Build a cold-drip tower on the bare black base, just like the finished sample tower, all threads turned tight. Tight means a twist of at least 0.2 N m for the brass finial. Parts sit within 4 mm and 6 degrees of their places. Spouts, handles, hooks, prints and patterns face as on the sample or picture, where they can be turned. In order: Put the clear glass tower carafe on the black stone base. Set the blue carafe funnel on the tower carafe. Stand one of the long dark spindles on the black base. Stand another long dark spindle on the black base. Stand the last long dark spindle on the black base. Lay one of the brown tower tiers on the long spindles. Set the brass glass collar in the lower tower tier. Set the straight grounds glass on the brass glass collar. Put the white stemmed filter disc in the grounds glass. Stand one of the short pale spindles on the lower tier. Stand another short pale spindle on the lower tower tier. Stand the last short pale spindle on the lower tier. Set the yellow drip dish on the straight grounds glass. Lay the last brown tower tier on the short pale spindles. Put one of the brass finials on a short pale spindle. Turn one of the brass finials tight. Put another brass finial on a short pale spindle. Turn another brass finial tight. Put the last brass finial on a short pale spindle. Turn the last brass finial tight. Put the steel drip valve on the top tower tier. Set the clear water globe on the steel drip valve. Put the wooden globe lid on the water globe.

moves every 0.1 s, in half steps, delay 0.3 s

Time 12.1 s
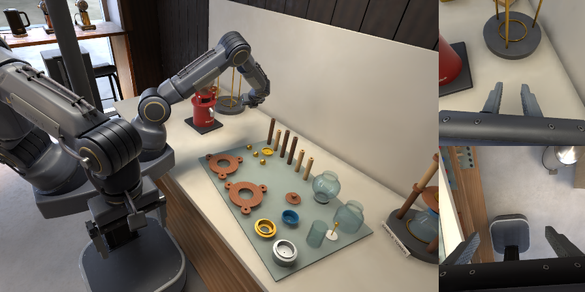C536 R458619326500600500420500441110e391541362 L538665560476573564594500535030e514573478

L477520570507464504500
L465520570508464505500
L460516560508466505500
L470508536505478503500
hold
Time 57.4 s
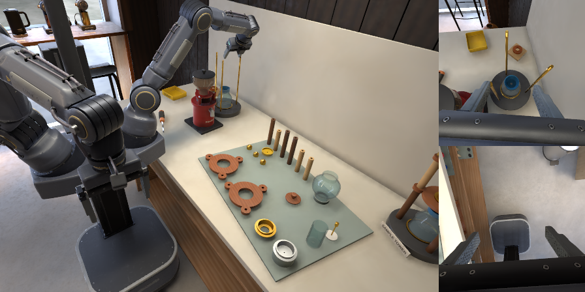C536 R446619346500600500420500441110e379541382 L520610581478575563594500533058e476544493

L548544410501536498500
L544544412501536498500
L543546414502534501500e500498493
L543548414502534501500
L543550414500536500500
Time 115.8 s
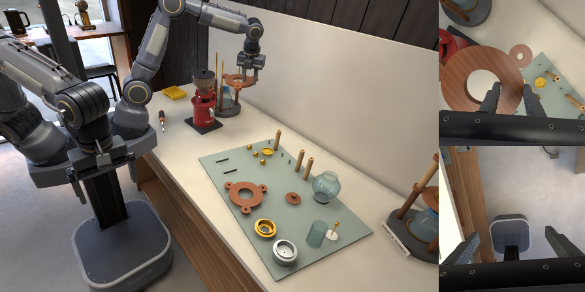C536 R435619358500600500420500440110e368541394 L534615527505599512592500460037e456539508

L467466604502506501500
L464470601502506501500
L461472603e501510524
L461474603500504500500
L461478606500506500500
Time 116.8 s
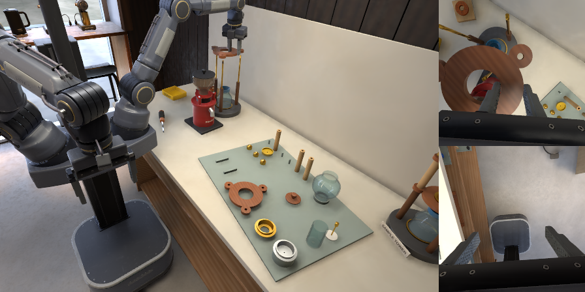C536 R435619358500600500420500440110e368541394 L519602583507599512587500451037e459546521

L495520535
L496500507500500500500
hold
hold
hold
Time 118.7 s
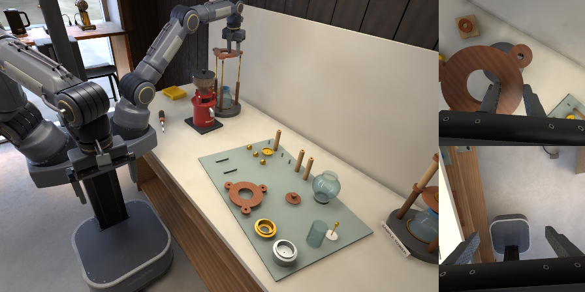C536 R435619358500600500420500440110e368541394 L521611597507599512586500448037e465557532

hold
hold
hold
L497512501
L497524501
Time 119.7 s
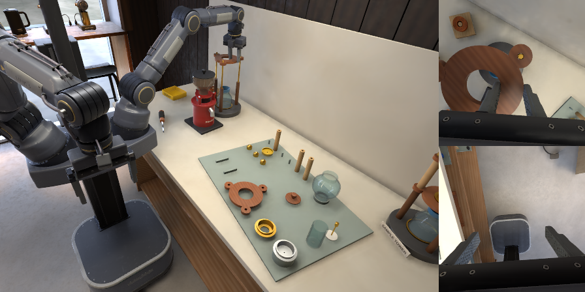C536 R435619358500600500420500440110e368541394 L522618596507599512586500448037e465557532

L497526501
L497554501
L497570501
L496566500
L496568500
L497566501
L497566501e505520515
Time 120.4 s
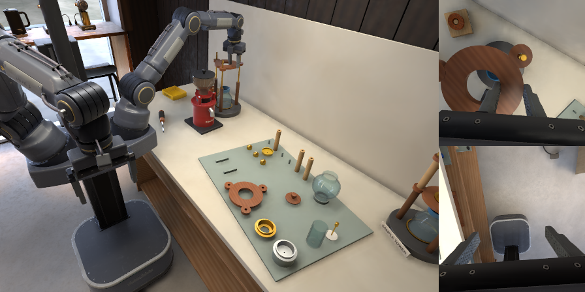C536 R435619358500600500420500440110e368541394 L522629597507599512586500448037e466559532

L496566500
L497552501
L497538501
L497520501
hold
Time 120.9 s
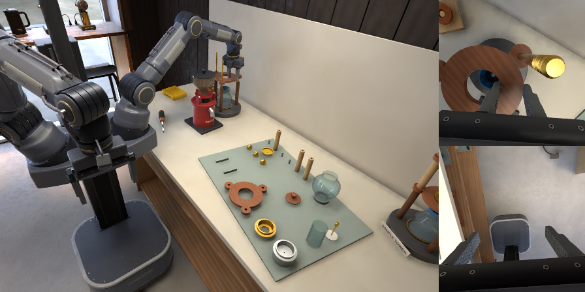C536 R435619358500600500420500440110e368541394 L522647597507599512586500448037e468564535

hold
hold
L496500500500500500511
hold
hold
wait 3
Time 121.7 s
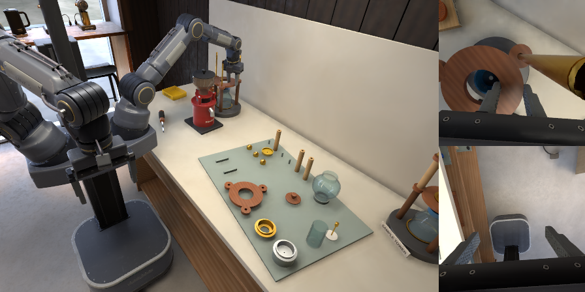C536 R435619358500600500420500440110e368541394 L522651597507599512586500448037e469565536

L498492499
L499464497
L505440489500502500500
L525452457501508498500
L543482421501514498500
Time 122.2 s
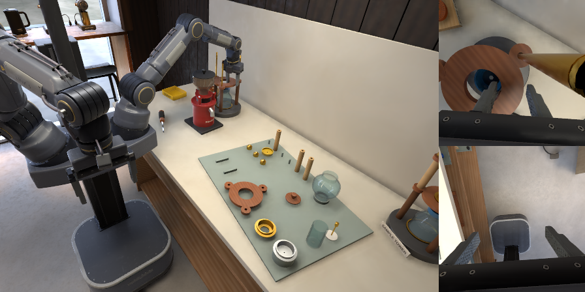C536 R435619358500600500420500440110e368541394 L522649596507599512586500448048e468564535

L546502401501516498500
L539504397501516498500
L532506394501516498500
L528508390501516498500
L523510386501516498500
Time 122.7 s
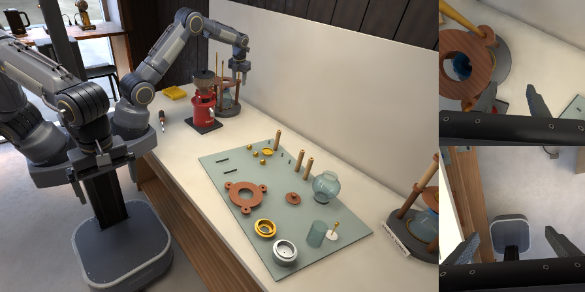C536 R435619358500600500420500440110e368541394 L532644577509599512579500439048e469556526

L518510390501516498500
L515510391501518498500
L513510390501518498528e496486476
L511510386501516498500
L508512387500516500500
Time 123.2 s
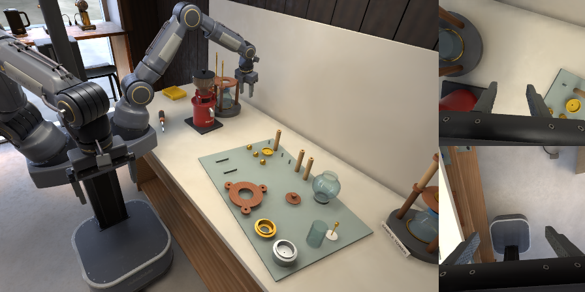C536 R435619358500600500420500440110e368541394 L538647548512599512569500428048e468550515

L507512388500516500500
L505512387501516498500
L503512388501516498500
L503512388499518497500
L502514390499518497500
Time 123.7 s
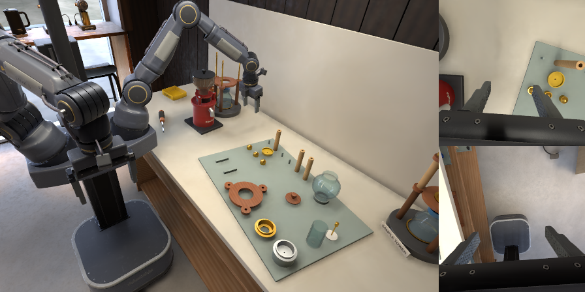C536 R435619358500600500420500440110e368541394 L541650518515598511558501418076e468547508

L500514388501516498500
L501514387501516498500
L499514386501516498500e525514471
L497514389499516497500
L497512389499516497500
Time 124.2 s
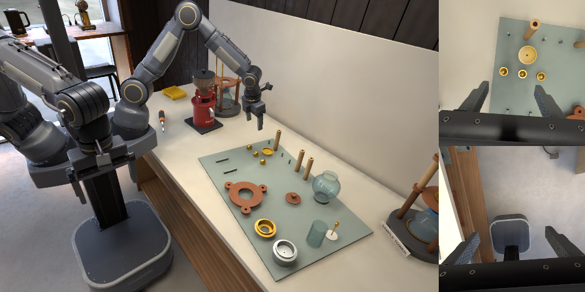C536 R435619358500600500420500440110e368541394 L542655488518598509544501410076e473548500

L498512385499518497500
L498514387501518498500
L498514387501516498500
L497514389499516497500
L497514389499516497500
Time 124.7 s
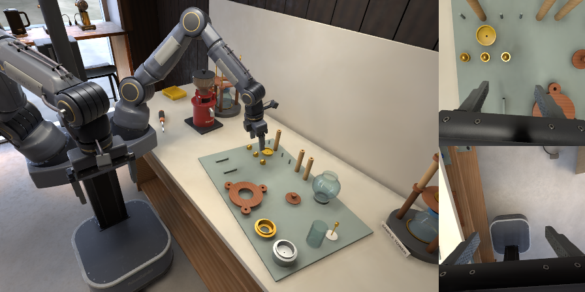C536 R435619358500600500420500440110e368541394 L542659458521598507530500405076e479553489

L496514391499516497500
L498514387499518497500
L498514387499516497500
L498516387501516498500e519550436
L498516387499516497500
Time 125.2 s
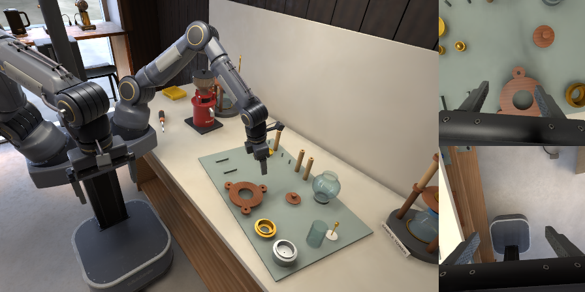C536 R435619358500600500420500440110e368541394 L542663428523597504515500401076e485561473

L497516389499516497500
L497516386499518497500
L497520389499518497500
L497524396499516497500
L496516436498510499500
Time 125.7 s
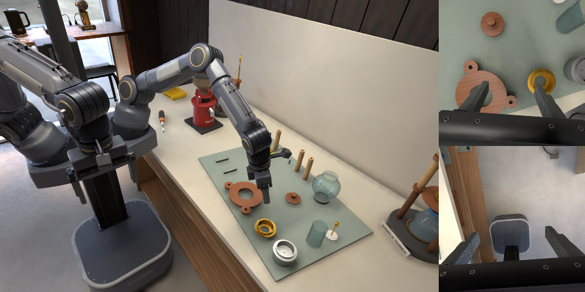C536 R435619358500600500420500440110e368541394 L542668398525597501501501400076e488575455

L497504479
hold
hold
hold
hold
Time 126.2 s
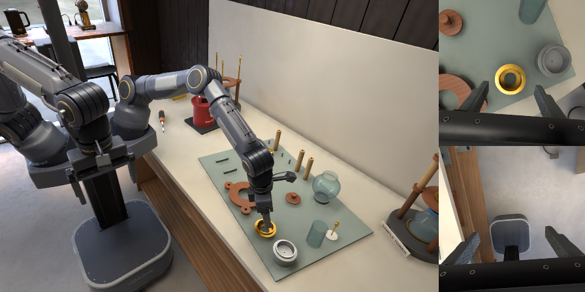C536 R435619358500600500420500440110e368541394 L542671384526597498493500400076e487584445

L499496502
hold
hold
L499498502
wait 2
L502540501
L505580503
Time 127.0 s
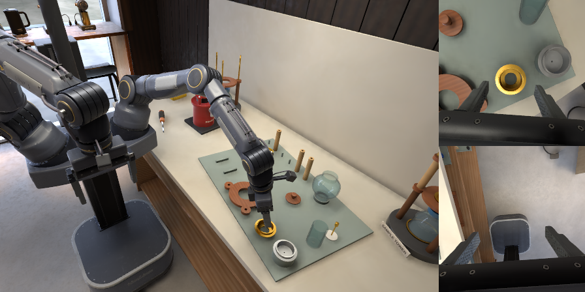C536 R435619358500600500420500440110e368541394 L543671384526597498493500400076e487584445

L505586503
L506554502
L501526503
hold
L497498501
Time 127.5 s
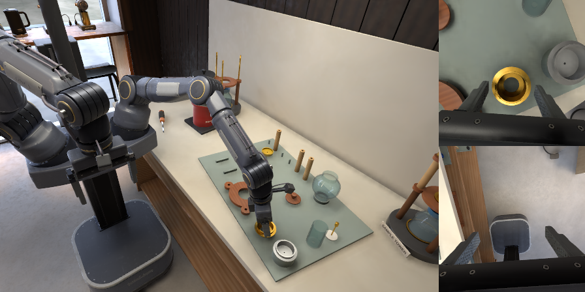C536 R435619358500600500420500440110e368541394 L544686384525597498493500400076e489593443

L498498499500500500460
L497498501500500500460
L497498501500500500460
hold
L497498501500500500460
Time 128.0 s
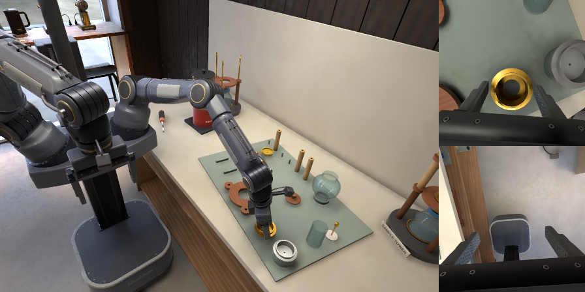C536 R435619358500600500420500440110e368541394 L544688384525597498493500400076e489594442

L496498502501500498460
L496492502501500498490
L497468501500500500490
L500444500500500500490
L498452499
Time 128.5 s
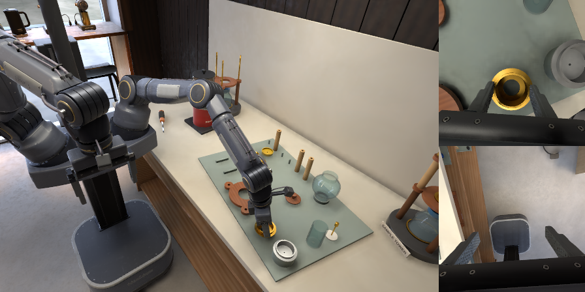C536 R435619358500600500420500440110e368541394 L544687384526597499493501400058e489594442

L494480501
hold
hold
hold
hold
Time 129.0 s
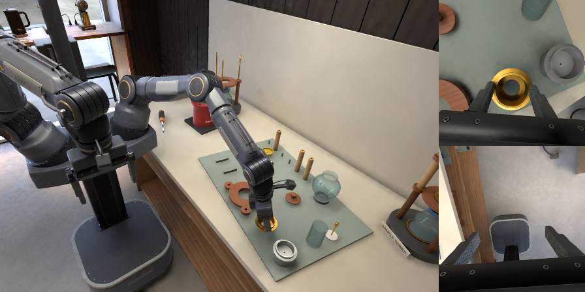C536 R435619358500600500420500440110e368541394 L544680384526597499493501400058e488589443

L501456517e504474524
L504416538
L510404563498500499500
L511422580
L519440593
L525450599
L526458600
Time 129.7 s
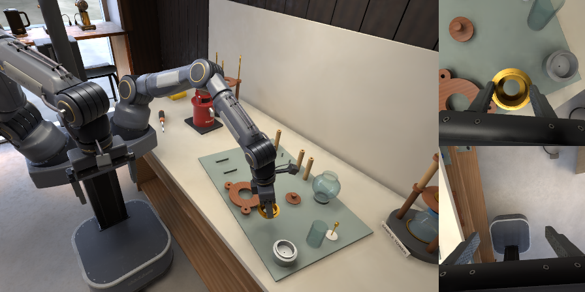C536 R435619358500600500420500440110e368540394 L546665394526597498493500400058e489575455

L529462604
L528470601
L533472604
L532474603e500490564
L532476606
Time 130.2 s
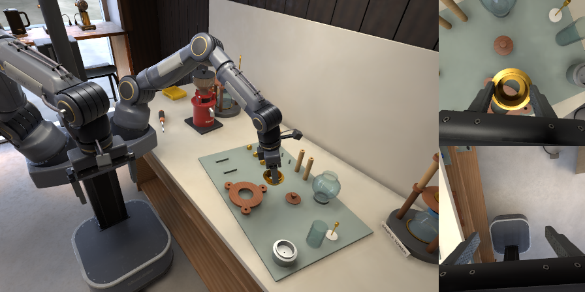C536 R435619358500600500420500440110e368540394 L553654420526597498493500400058e488564474

L530480605
L530482602500498500500
L528484608500494500500
L524486608500490500500
L522484611501486498500
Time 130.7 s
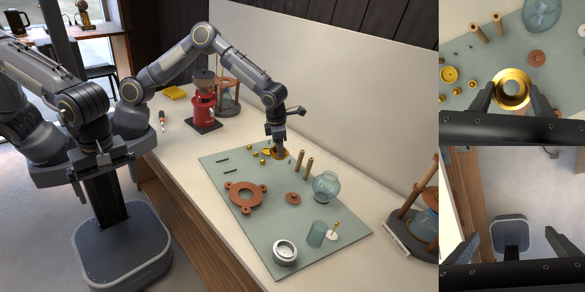C536 R435619358500600500420500440110e368541394 L562649447526597498493500400058e486561490

L517486611501484498500
L511488609500484500500
L506488613500482500500
L499488613500482500500
L492488613501482498500
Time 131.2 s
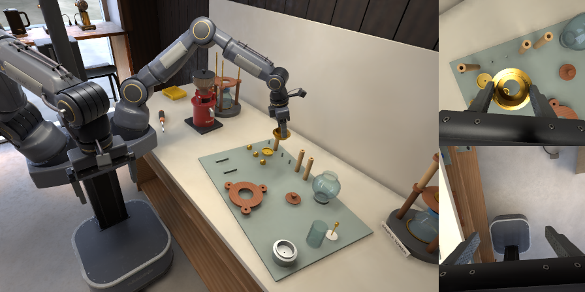C536 R435619358500600500420500440110e368541394 L569646476526597501504500400058e484560500

L485488613501482498500e483494541
L478490609500484500500
L472490608500484500500
L466490609500482500500
L462490604500482500500
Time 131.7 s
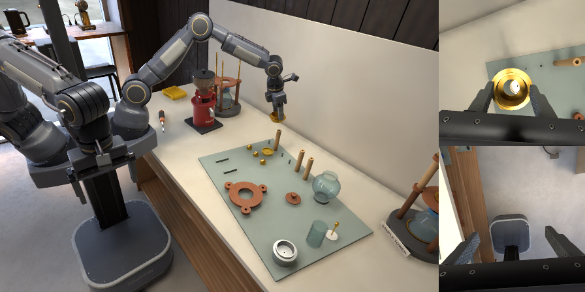C536 R435619358500600500420500440110e368541394 L568644506526596505520500402058e479558511

L455490604502482501500
L451490599502484501500
L449490603500482500500
L444490602500482500500
L443490597500484500500
